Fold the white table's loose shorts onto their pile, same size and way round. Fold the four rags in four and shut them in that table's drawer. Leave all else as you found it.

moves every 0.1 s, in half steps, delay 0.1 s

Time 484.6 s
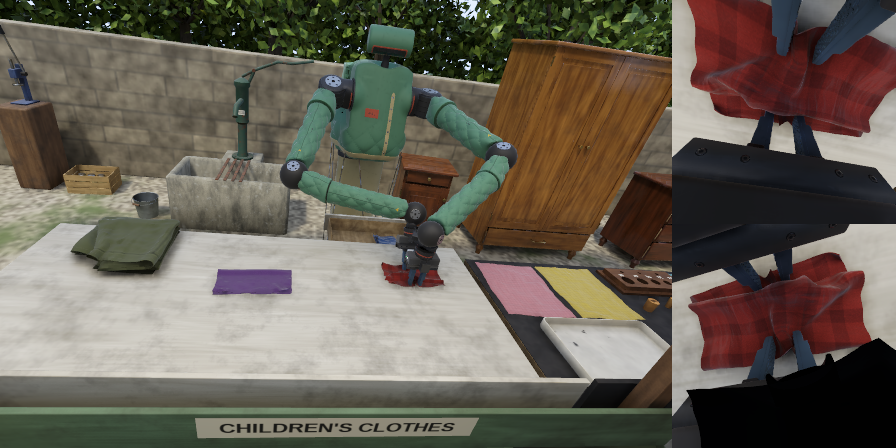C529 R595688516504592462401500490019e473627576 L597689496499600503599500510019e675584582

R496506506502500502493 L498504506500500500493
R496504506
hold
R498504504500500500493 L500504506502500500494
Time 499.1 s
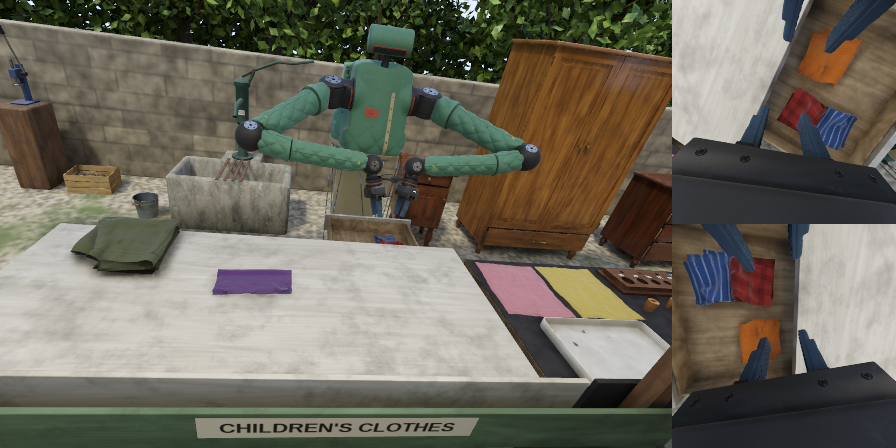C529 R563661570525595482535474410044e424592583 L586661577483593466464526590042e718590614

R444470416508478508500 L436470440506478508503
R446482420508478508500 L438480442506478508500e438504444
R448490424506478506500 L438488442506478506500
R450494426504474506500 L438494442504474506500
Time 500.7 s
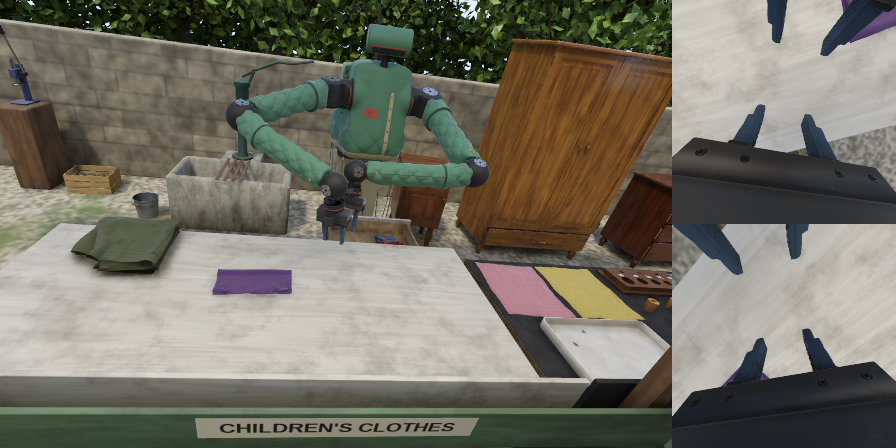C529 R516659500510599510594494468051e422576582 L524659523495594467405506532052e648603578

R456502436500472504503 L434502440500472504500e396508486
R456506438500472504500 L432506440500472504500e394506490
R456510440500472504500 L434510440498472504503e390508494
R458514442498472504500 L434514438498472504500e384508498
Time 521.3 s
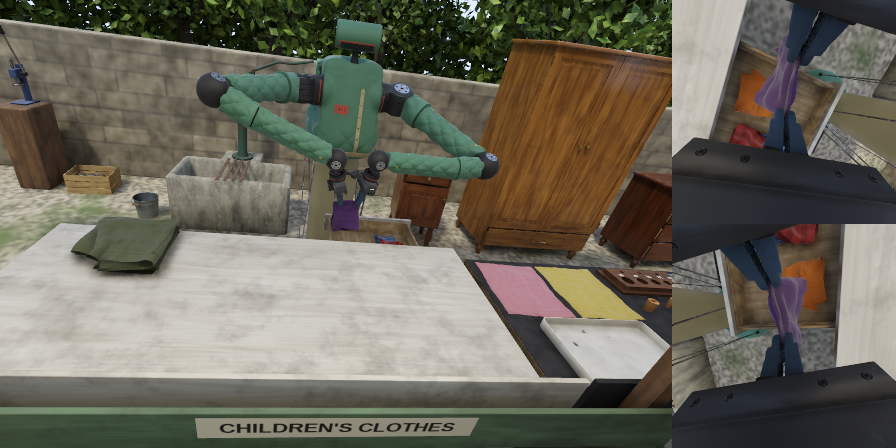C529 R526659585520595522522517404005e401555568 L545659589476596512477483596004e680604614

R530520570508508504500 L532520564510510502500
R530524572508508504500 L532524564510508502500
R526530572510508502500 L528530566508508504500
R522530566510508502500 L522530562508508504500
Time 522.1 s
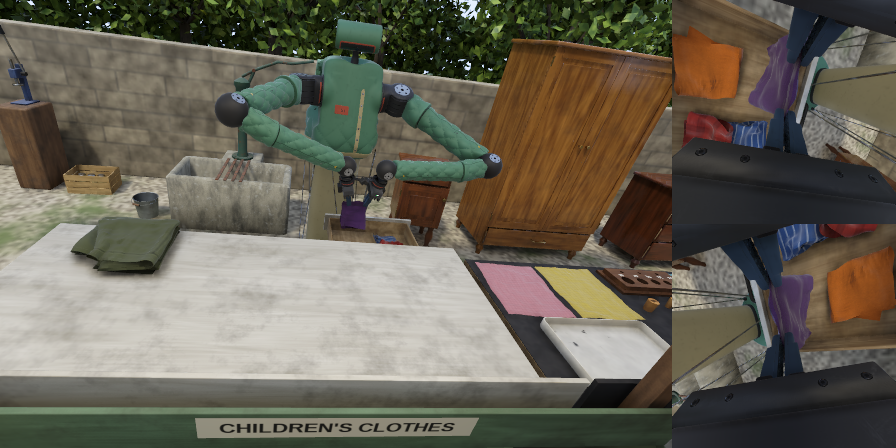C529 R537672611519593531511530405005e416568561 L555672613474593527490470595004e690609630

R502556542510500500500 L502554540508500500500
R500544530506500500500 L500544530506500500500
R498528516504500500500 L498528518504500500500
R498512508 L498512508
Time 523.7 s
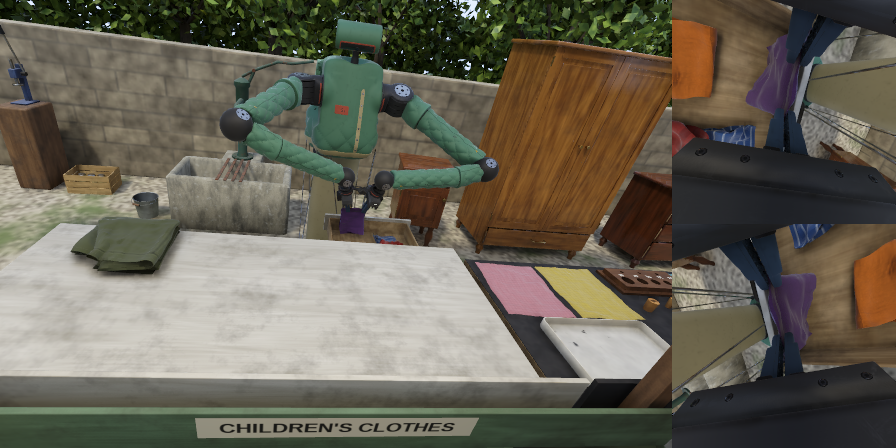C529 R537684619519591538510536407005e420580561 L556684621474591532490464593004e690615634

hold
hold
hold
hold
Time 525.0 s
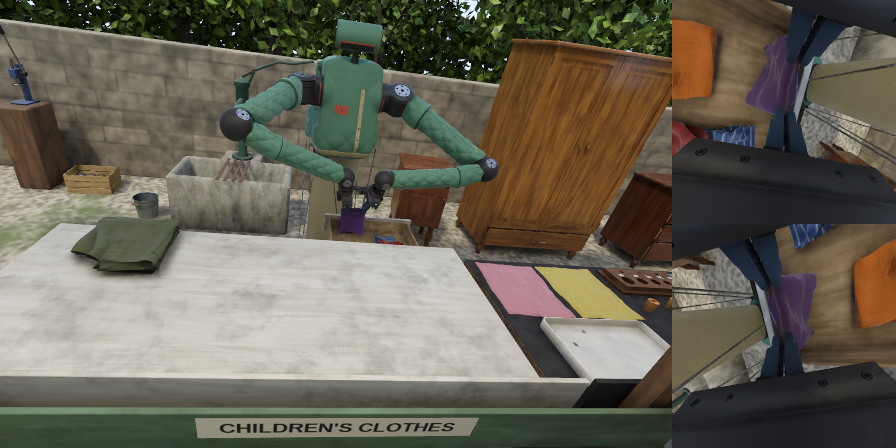C529 R537684619519591537510536407005e420581561 L556684621474591533490464593004e690615635

R496528514 L498526514502500500500
R498534508504500500500e508524502 L498534508504500500500
R500530496504500500500 L498532496506500500500
R500526482506500502500 L500528482
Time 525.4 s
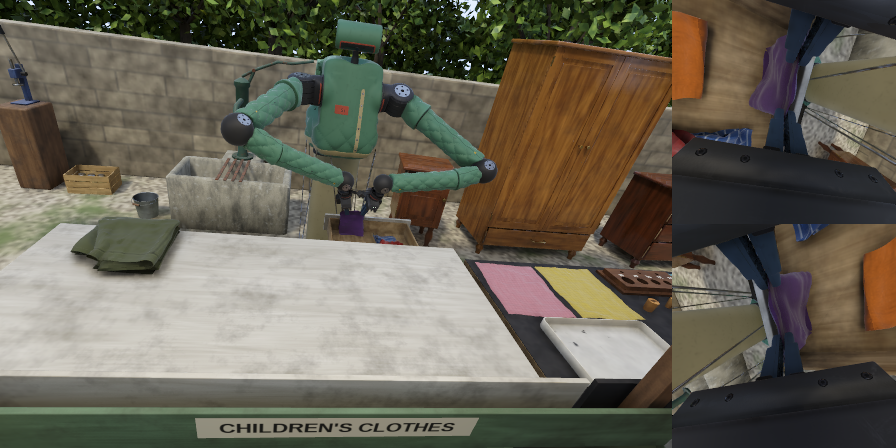C529 R537691621519590540510539408005e421585561 L555690623474590535490461592004e689618635

R500520470506500502500 L502518468504500500500
R502512462506500500500 L502512462506500500500
R502512462 L504512460506500500500
R502514466504500500500 L502514464504500500500e488498480
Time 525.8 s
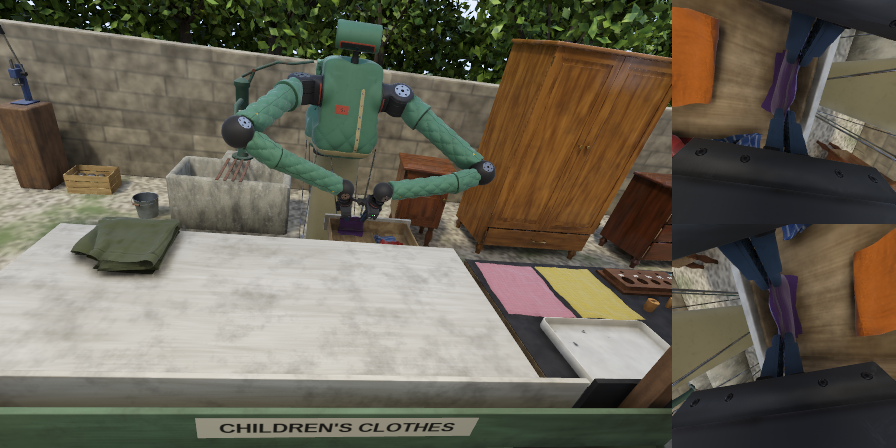C529 R537695614518588544510543410005e420587562 L556695616473588539491457590004e687619633

R502518466504500500500 L502518466504500500500
R502520468504500500500 L502520468504500500500
R502524470504500500500e510520502 L502524470504500500500
R502526470504502500500e510520502 L502524470504500500500
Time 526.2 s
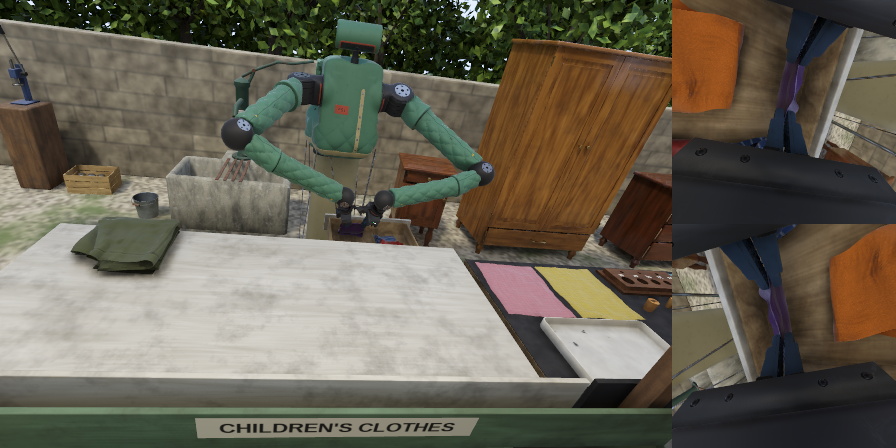C529 R538700606518587547510546412005e421590562 L557700608473587542491454588004e684620630

R502526472504502500500 L502526472504500500500
R502526474504500500500 L500528474
R502528476 L502530476502500500500
R500530478 L502528478
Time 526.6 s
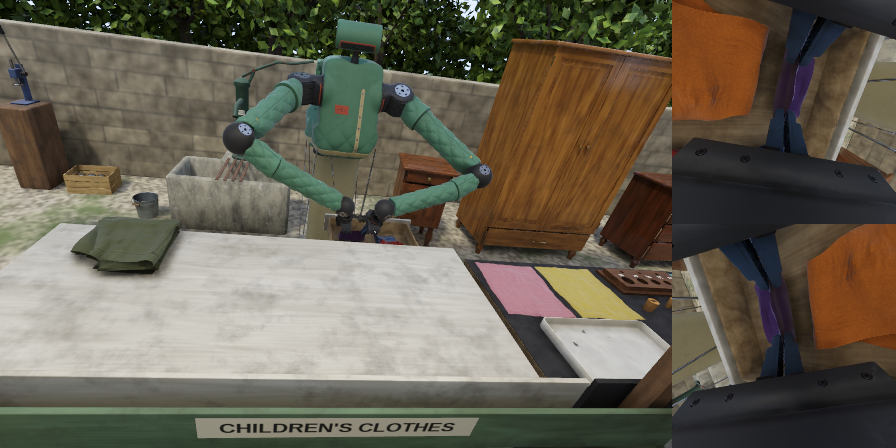C529 R539705600518585549509548413005e422594563 L557705602473585544491452587004e682622628

R500524482 L500522482
R500516488 L498516488
R498508496 L500508494
hold
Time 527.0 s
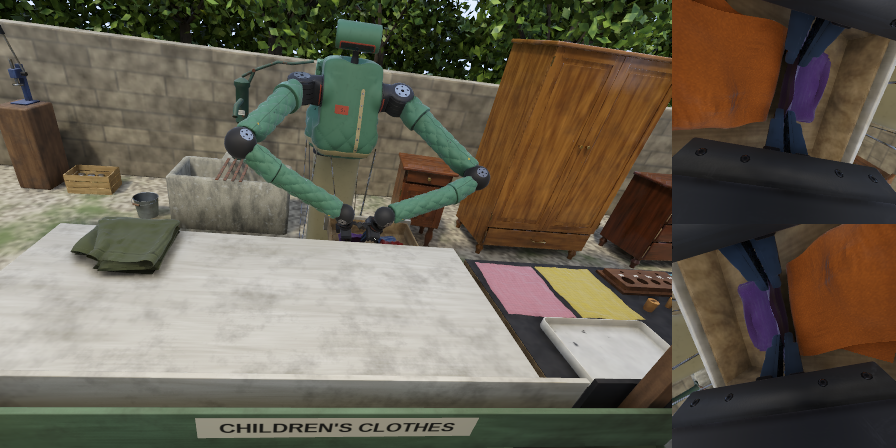C529 R539711596518585550509549413005e423598564 L558711598473585545491451587004e680624627

hold
hold
R498496502500500500506 L498496502500500500506
R498492502500500500516 L498492502500500500516
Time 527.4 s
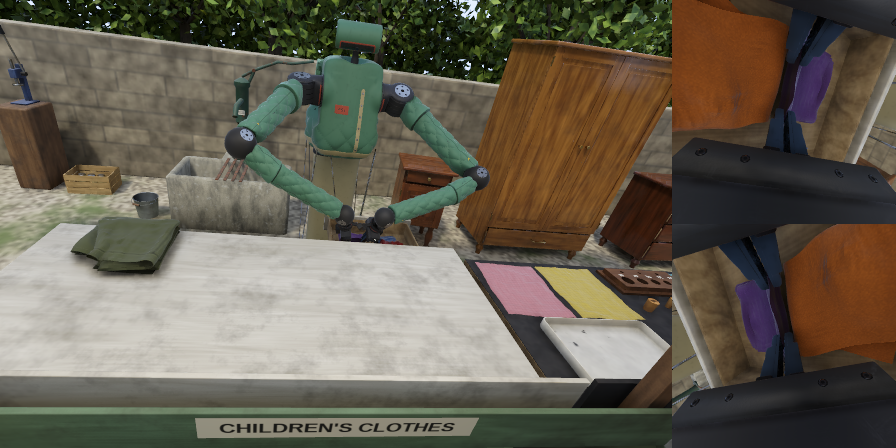C529 R539711596518585549509549413005e423598564 L558711598473585545491451587009e680624627

L498492502
R500492502 L498492502
hold
hold
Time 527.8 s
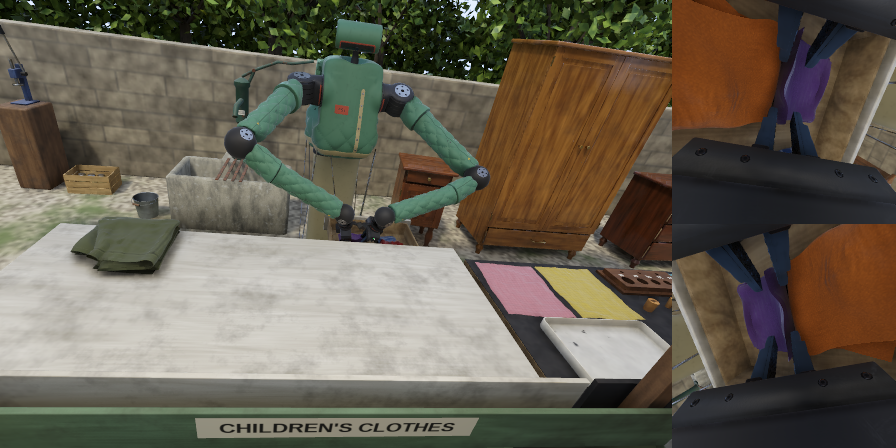C529 R539710596518585549509549413021e422597564 L558710598473585545491451587020e680624627

R498498502
hold
R498496500e506500498 L500494500500500500503
R494484492e502488496 L502484492
R492470482500500500504e494484498 L506470484500500500504
R490458480498500500500 L510458484498500500500
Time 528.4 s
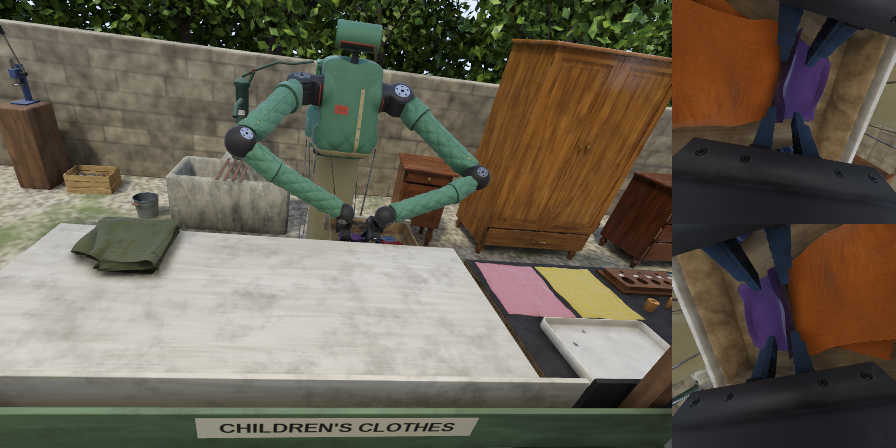C529 R539708594518585549509549413021e422594563 L559708597472585545491451587024e681622627

R492448486494500500506 L516450486494500498500
R494442494486498502500 L518450492486500496500
R496438500480498504500e504442488 L518450498482502494497e520464500
R496438506478498502500e508440488 L520454500480502492500
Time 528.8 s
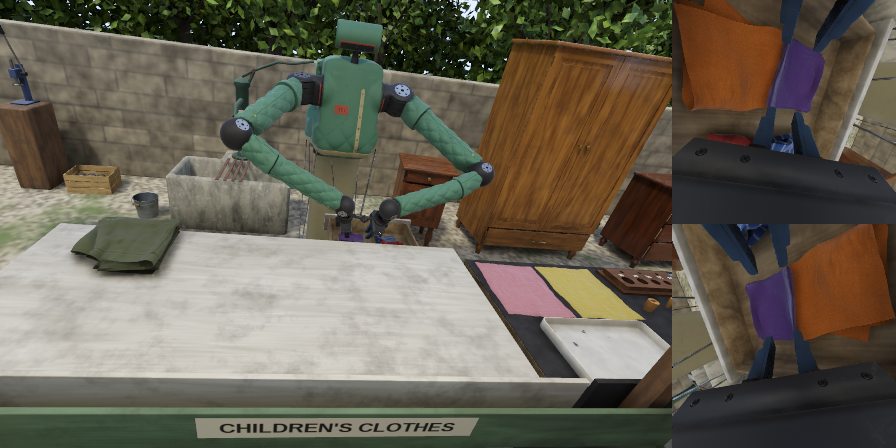C529 R538697592517589543510542410027e420583561 L562698594474588539490458590024e685615628

R496440506480498502504e504442490 L522456502480502492500
R496450508484498502500e502458494 L518466504484502494500
R498462508488498502500e506468494 L514474502488502496500
R498480506
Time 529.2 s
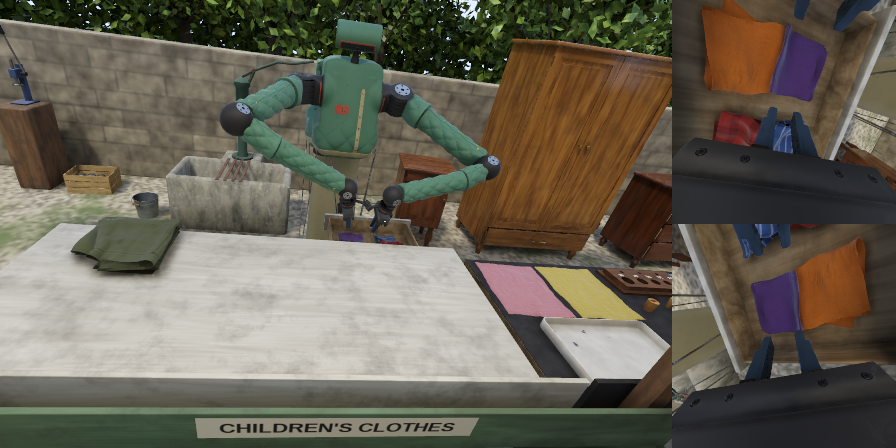C529 R537687593515594532510531405031e420574560 L566691594479594528490469595021e689610630

R498492502498500500500 L500494502
hold
hold
hold
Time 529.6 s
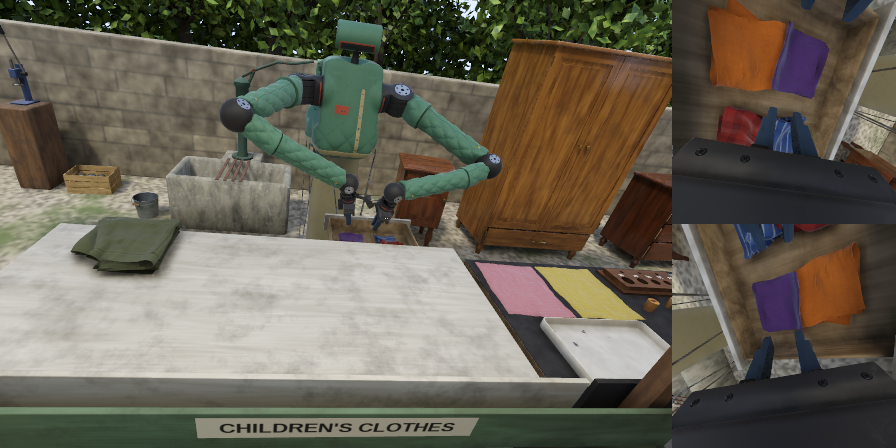C529 R537684593514595529510528404031e420571560 L568689594480594526490472595021e690609631

R498498504
hold
R498500504 L498498504
hold
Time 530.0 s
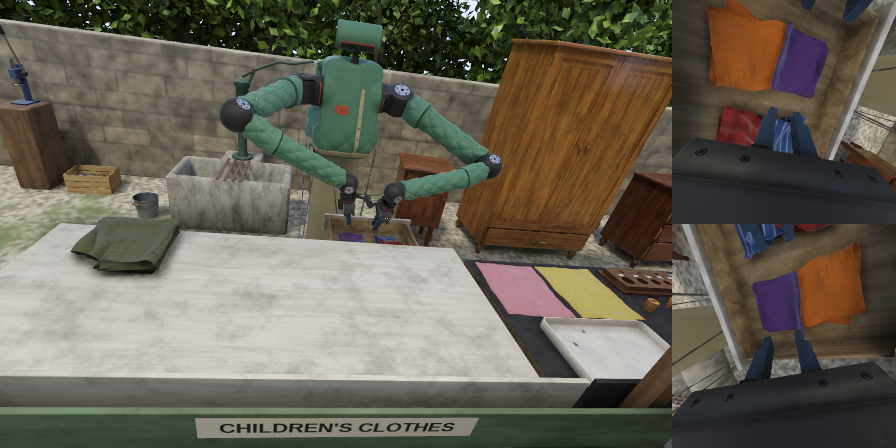C529 R537684593514595529510528404031e420571560 L568689594479594526490472595021e690609631

hold
hold
R500494514498500500500 L504498498498492496500
R502492526496500502500 L512498496496484494504
R504490536494500504500 L516498494494476492500
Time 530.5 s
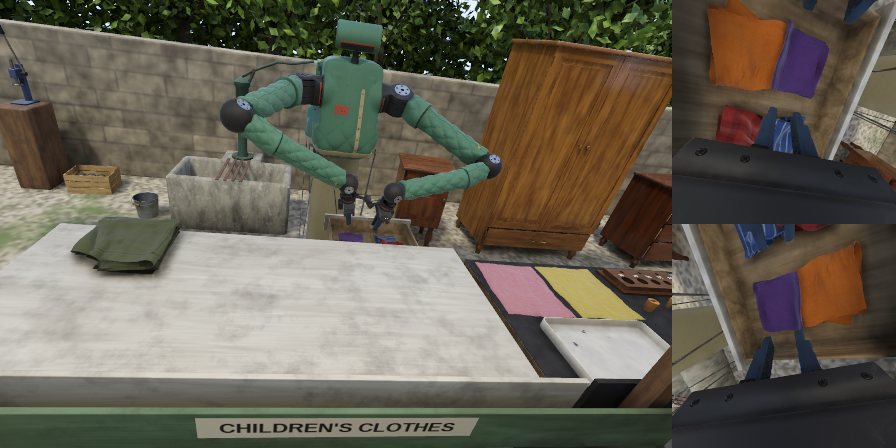C529 R537684595514595528510527404031e422571559 L568689594480595524486473595021e691609632

R508490544492498504500 L520498494494472492507
R508492546492498502500 L520498494494470490500
R508494546492500502503e532504492 L520498492494470490503
R510494544494500504500e536504490 L518498492494470490500
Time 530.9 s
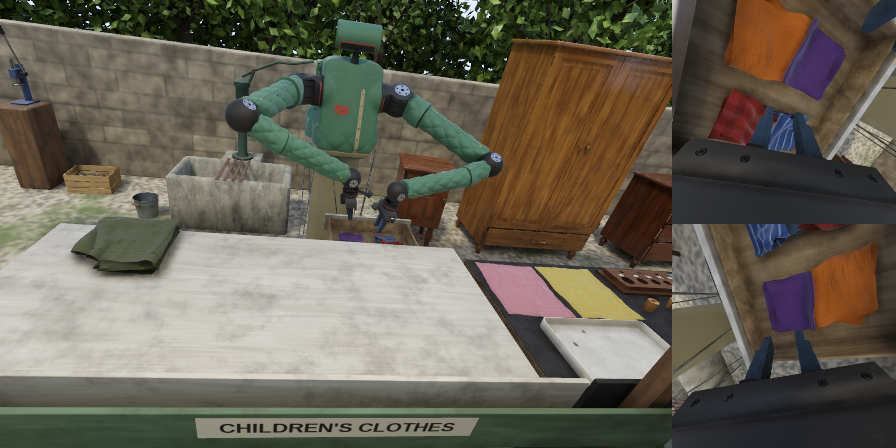C529 R539683604512597523510522403031e428571557 L573689592482597516465478591031e694608636

R512494544494498504500e540506490 L518500492494470490503
R512496542492500502500e542508492 L518500494492470490500
R512496542492500502500e544506492 L518500494492470490503
R514496542492498504500 L516500494494470490500
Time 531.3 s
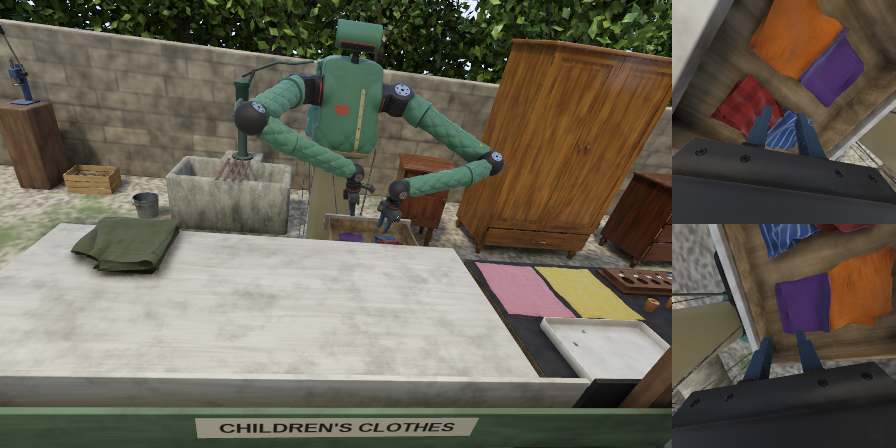C529 R542682613509598518510517402034e437572555 L577690590487599507443486581037e696608639

R514496542492498504500 L516498494494470490503
R514498542494500502500 L516500494494470490500
R516498540494500502500 L516502494494468490500
R516500540494500502500 L514502494494468494500
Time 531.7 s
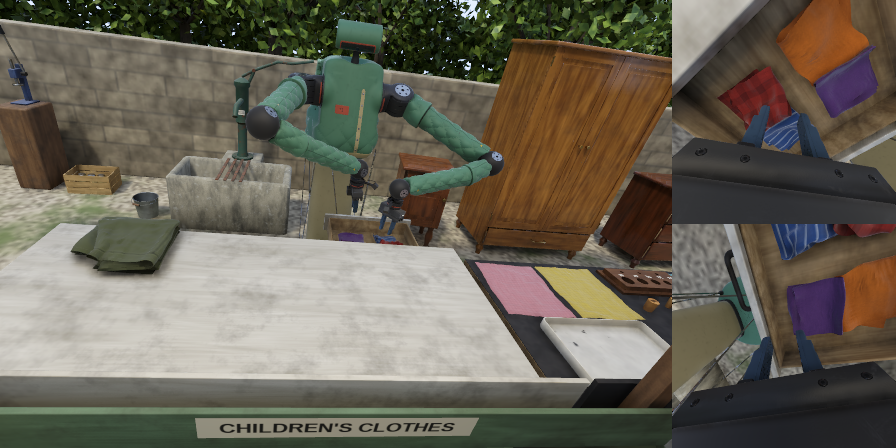C529 R546682622507599513510512401034e447575554 L581690588493600501425494566040e696609641

R518502540492500502500 L514504494492468498503
R520506538494500502500 L514508496492470500500e506502514
R520508538494500502500 L512510496492470500500
R520512538494500502500 L512512496492470500500
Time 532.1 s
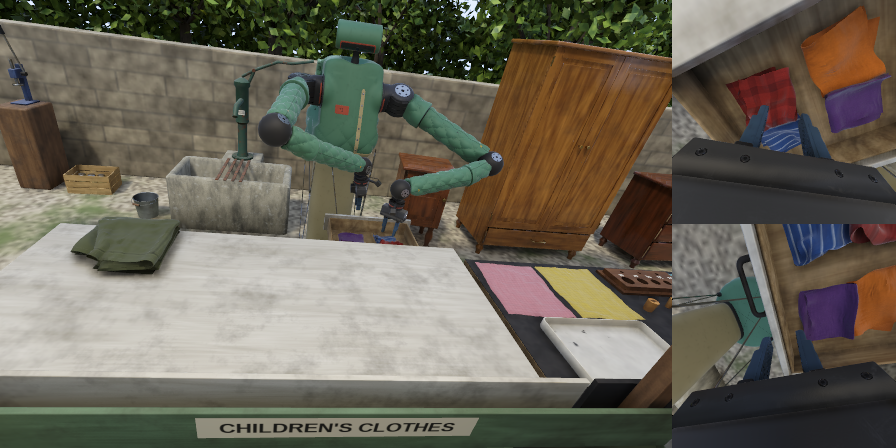C529 R550683630505600508510507401034e459581554 L585692587495600494412498547043e698610644

R522514538494498502500 L512516496492468500503
R524518536494498502500e562524506 L512520496492468500500
R526520538494500502500 L512522496492468502500
R526522538494500502500 L512522494492468502500
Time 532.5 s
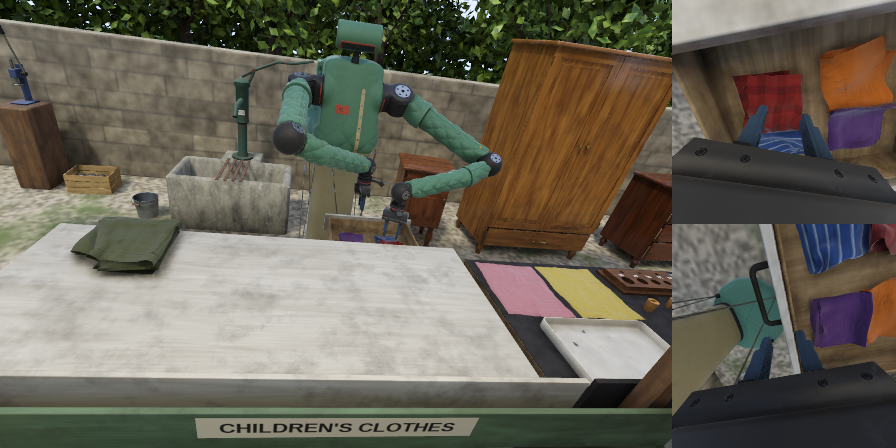C529 R556687638503600503511503401034e473587555 L588697586497599487403500525046e698613649

R528524536494500502500 L512524496494468500503
R528526534494500502500 L510526496494468500500
R526526532494500502500 L508524496492470500500
R522522528 L506520498492476500500e496512504
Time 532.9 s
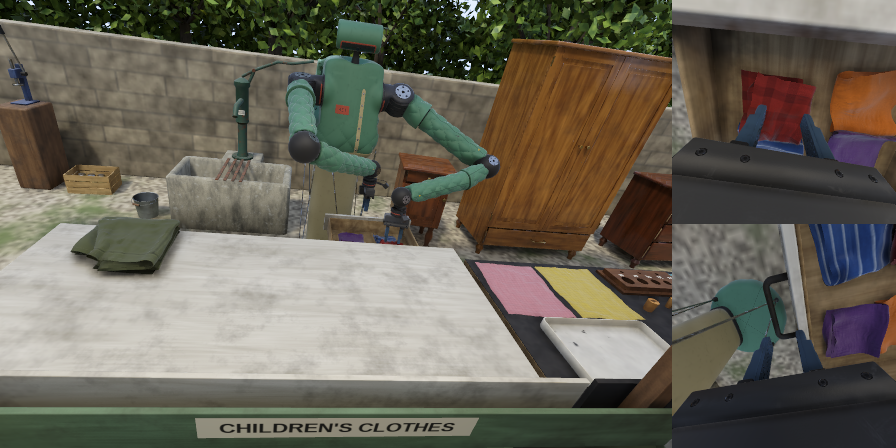C529 R562693645501600499511499401034e486595558 L591703584500598482400500500049e698618652

R516514520496500500500 L504514500496484500500
R508506512 L502506500498490500500
hold
hold
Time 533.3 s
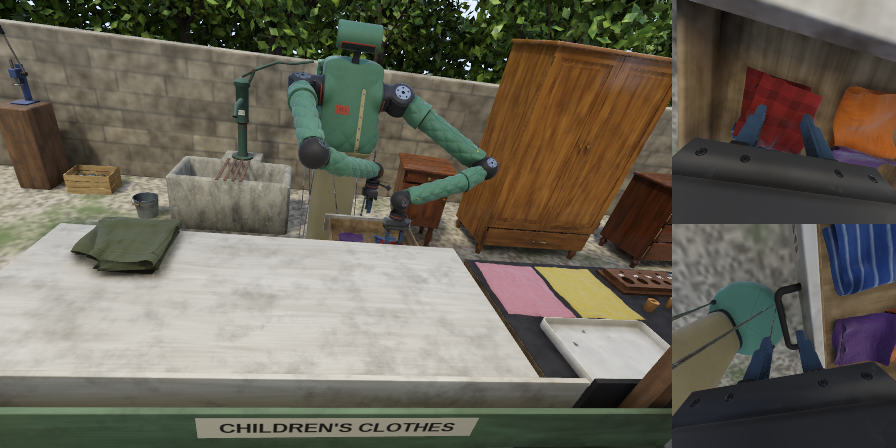C529 R566696649501600497511497401034e491598560 L592706584502598479401499489049e697619652

hold
hold
R498498500
R498498498
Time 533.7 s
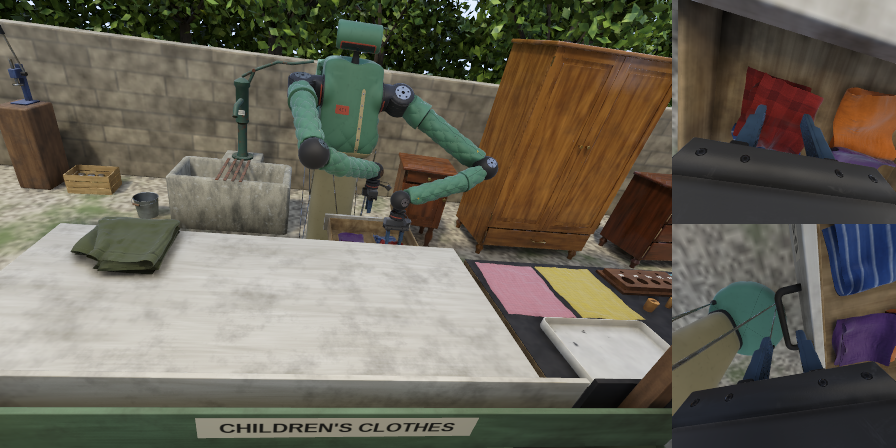C529 R566696648501600497511497401034e491598560 L592706584502598479401499489049e697618652

hold
hold
hold
L496502500
L496510500
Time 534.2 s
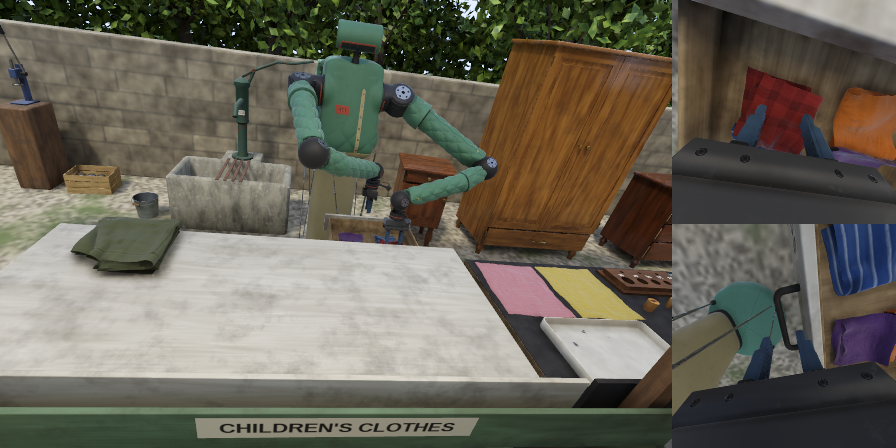C529 R565696648501600497511497401034e490597560 L592706584502598479401499489049e697619652

L496516500
L496518500
L496518500
L496518500
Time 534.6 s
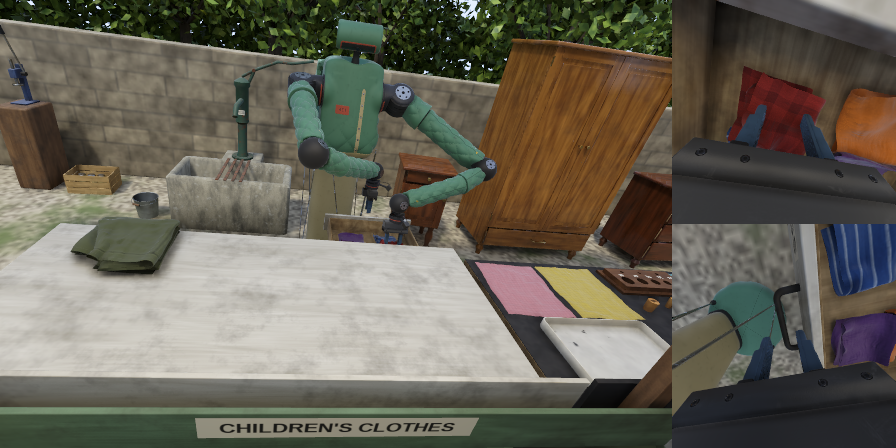C529 R565696648501600497511497401034e490597560 L591710583502598479401499489049e696621652

L496520500
L496520500
L498518502
L500518502
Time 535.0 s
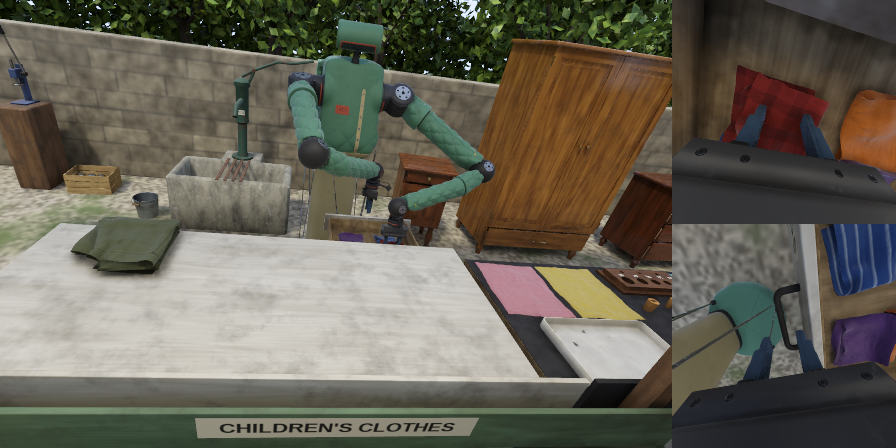C529 R565696648501600497511497401034e490597560 L591715583502598479401499489049e695623652

L500516502
L498510502
L498504502
hold
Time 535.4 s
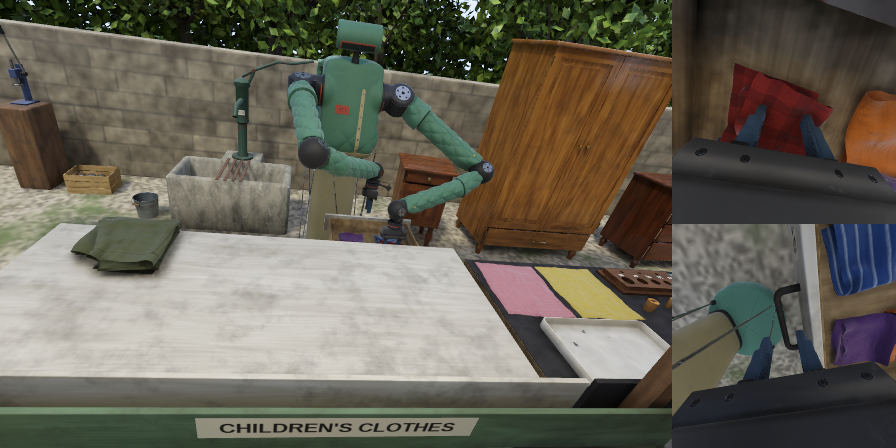C529 R565696648501600497511497401034e490597560 L591717583502598479401500489049e694624652

hold
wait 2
L498504498498500500500
L500504492
L500502488496500500500
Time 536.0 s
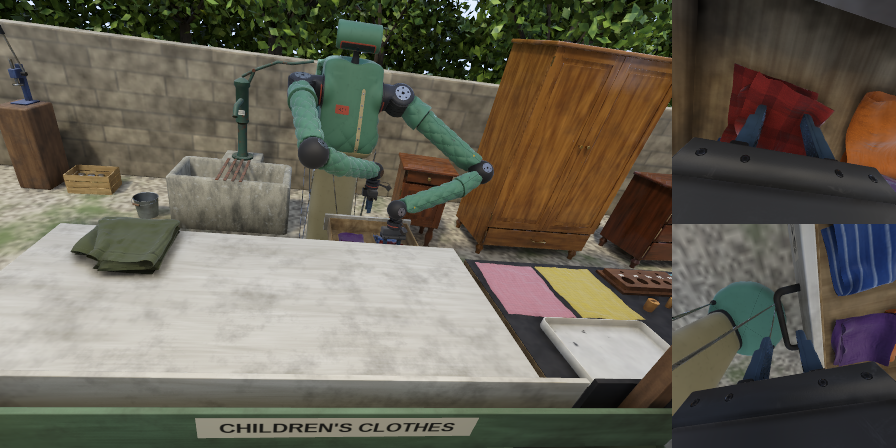C529 R565696648501600497511497401034e490597560 L591717583503598479401501489049e694624652

L500502484
L502502484494500502500
L502502482494500502500
L502502484494502500500
